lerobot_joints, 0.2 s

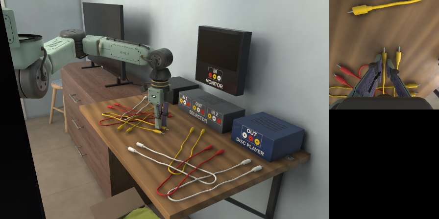R joints -56 96 92 118 -95 -85 4, 657 -20 22, 0 0 -100, -91 -42 0, 11. Torso joints 618. Base. Camera 148 -783 458, 53 76 -38, 83 -56 2
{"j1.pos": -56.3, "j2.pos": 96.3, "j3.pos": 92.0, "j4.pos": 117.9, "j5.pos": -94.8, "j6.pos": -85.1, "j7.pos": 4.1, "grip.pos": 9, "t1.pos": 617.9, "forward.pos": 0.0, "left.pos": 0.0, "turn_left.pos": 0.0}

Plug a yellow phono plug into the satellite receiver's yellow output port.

{"j1.pos": -56.4, "j2.pos": 97.1, "j3.pos": 90.6, "j4.pos": 117.8, "j5.pos": -96.1, "j6.pos": -86.0, "j7.pos": 2.7, "grip.pos": 0, "t1.pos": 618.0, "forward.pos": -0.1, "left.pos": 0.0, "turn_left.pos": 0.0}
